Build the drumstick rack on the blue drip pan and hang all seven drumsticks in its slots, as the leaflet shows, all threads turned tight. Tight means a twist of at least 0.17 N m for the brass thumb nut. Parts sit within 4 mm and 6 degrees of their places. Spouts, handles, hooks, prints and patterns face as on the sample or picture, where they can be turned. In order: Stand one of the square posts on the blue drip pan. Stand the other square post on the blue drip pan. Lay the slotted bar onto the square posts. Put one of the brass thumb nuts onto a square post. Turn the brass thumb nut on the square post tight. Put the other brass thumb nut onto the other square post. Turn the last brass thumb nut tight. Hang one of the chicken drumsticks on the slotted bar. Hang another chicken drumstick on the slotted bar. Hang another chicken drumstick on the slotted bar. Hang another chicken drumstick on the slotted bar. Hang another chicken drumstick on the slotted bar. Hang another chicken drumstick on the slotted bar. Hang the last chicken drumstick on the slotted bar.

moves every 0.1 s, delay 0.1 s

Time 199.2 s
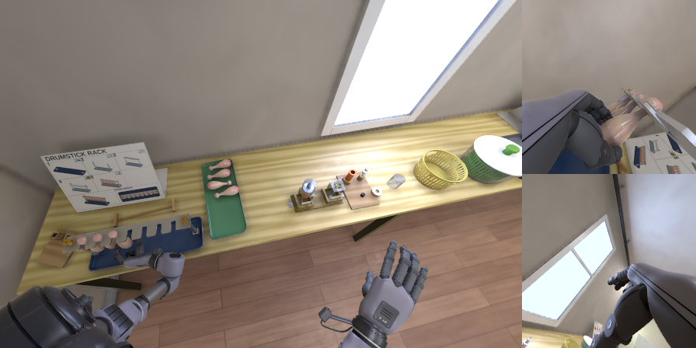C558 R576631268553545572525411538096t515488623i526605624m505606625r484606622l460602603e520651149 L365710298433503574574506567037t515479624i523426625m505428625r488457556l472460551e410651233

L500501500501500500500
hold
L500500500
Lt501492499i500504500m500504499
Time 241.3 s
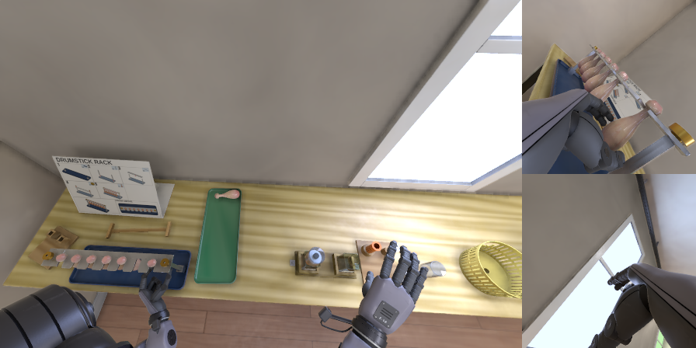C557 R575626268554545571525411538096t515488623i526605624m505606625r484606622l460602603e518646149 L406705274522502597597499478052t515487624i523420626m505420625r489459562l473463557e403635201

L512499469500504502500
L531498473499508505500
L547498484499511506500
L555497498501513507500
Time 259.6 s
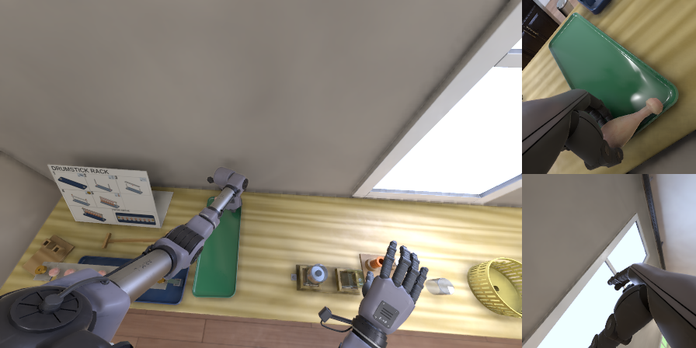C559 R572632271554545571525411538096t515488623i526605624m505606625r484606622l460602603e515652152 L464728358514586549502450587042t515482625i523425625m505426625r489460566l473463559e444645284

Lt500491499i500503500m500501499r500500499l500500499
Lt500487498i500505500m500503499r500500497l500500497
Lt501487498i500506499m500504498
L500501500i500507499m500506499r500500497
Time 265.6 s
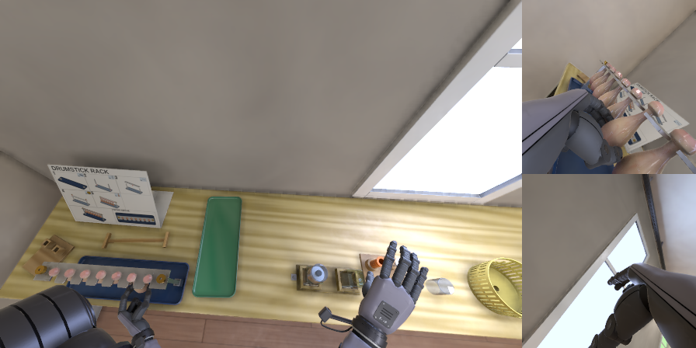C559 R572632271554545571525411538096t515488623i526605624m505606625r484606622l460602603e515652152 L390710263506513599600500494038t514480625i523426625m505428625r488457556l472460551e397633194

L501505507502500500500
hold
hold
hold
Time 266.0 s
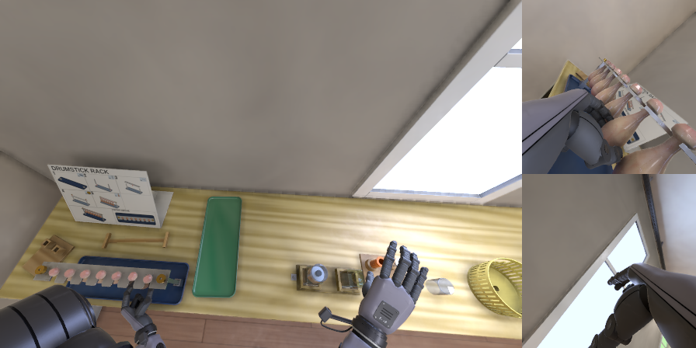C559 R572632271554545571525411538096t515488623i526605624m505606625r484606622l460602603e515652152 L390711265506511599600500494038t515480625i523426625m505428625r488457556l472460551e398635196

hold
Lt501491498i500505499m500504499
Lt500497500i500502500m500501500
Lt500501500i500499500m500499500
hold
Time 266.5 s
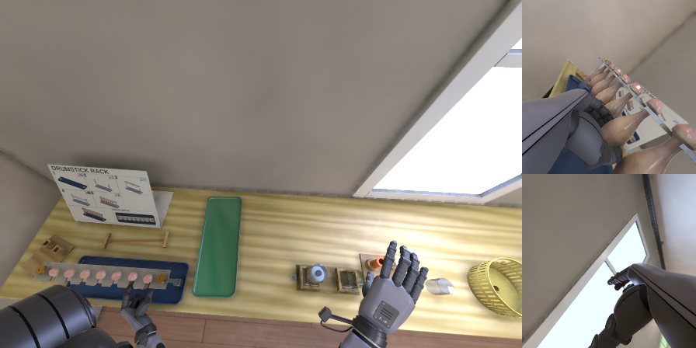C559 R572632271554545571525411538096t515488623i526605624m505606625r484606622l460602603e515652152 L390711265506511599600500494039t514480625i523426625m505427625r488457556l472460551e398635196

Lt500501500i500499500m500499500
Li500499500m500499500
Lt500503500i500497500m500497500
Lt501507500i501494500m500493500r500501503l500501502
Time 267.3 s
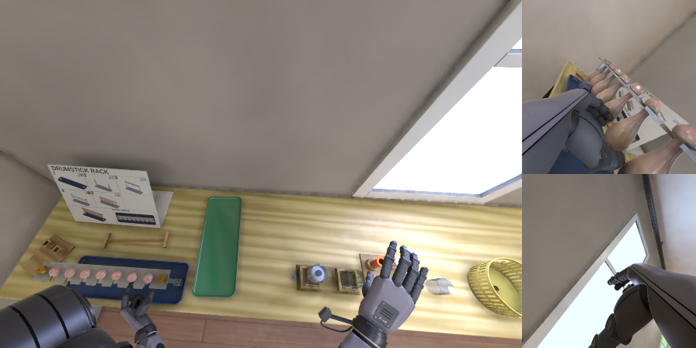C559 R572632271554545571525411538096t515488623i526605624m505606625r484606622l460602603e515652152 L390711265506511599600500494053t515487624i524420626m505420625r489460561l473462555e398635196

L498497476
L498493463r500500502
L498489456500499500500
L497486457
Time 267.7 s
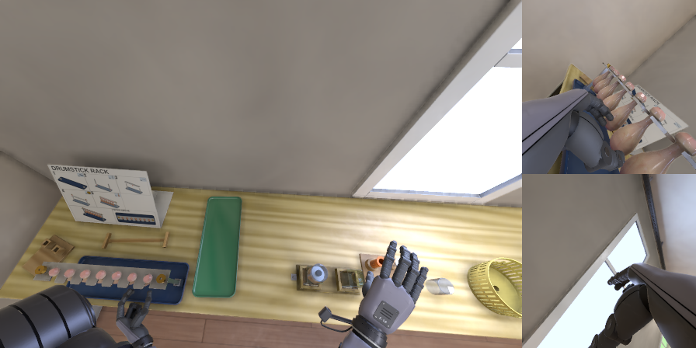C559 R572632271554545571525411538096t515488623i526605624m505606625r484606622l460602603e515652152 L389709255506511599600500494052t515486625i524420626m505420625r489460565l473462559e399632192

L498485461
L498487469
L499490478501501500500
L499494488
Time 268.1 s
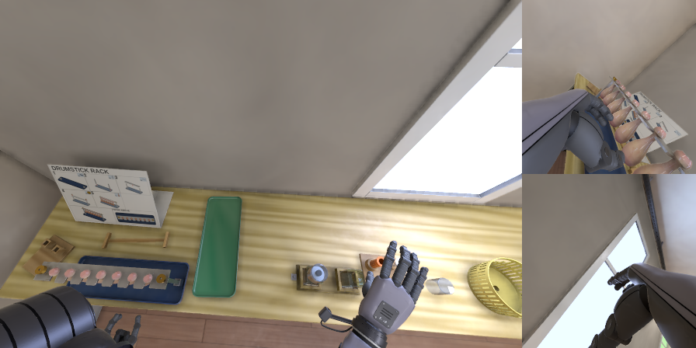C559 R572632271554545571525411538096t515488623i526605624m505606625r484606622l460602603e515652152 L388703238505512599600500495052t515486625i524420626m505420625r489460566l473462559e400625183

hold
hold
hold
hold
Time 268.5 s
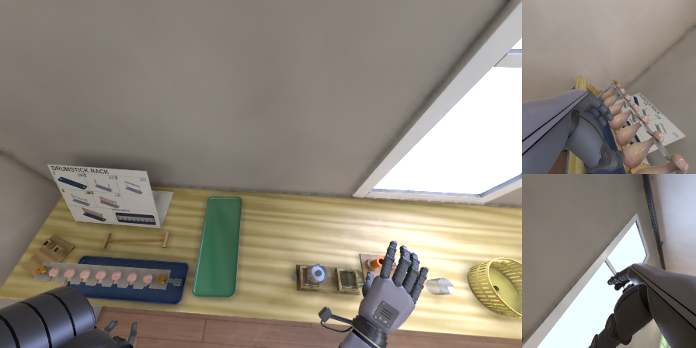C559 R572632271554545571525411538096t515488623i526605624m505606625r484606622l460602603e515652152 L388702235506511599600500494052t515486625i524420626m505420625r489460566l473462559e400624182

hold
hold
hold
hold
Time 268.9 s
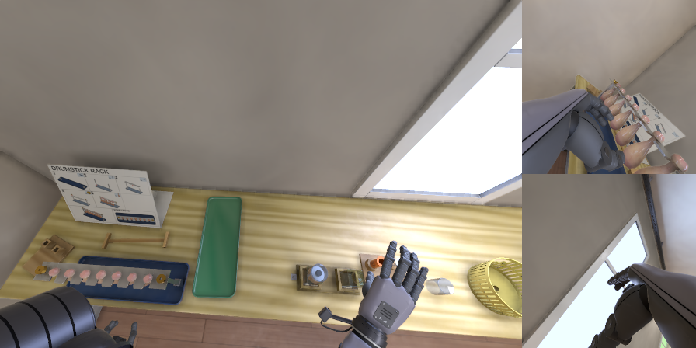C559 R572632271554545571525411538096t515488623i526605624m505606625r484606622l460602603e515652152 L388702235506511599600500494052t515486625i524420626m505420625r489460566l473462559e400624182

hold
hold
hold
hold
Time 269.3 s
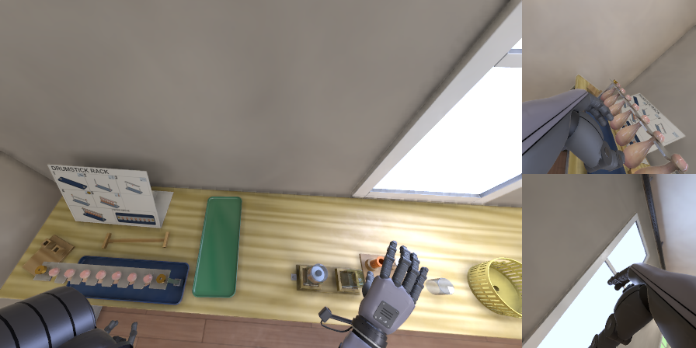C559 R572632271554545571525411538096t515488623i526605624m505606625r484606622l460602603e515652152 L388702235506511599600500494052t515486625i524420626m505420625r489460566l473462559e400624182

done
